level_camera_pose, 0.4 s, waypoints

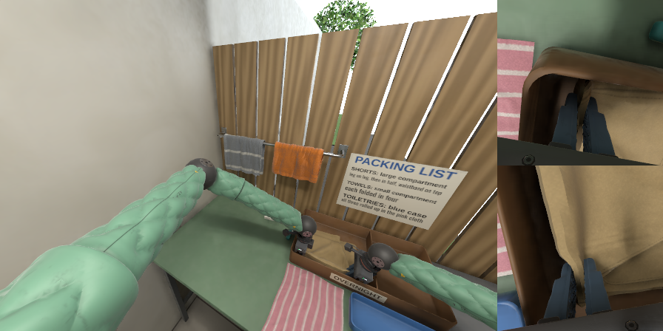R 448 775 443, -20 95 26, 48 -14 87, 10. L 262 773 547, 7 99 12, 49 -14 86, 8. Base. Camera 824, 0 46 89, 100 1 0
R612694361480595526548486587010 L565693387507599512549486586008 B500500500

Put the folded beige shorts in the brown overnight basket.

R612694361480595526548486586024 L566693387507599513549486586023
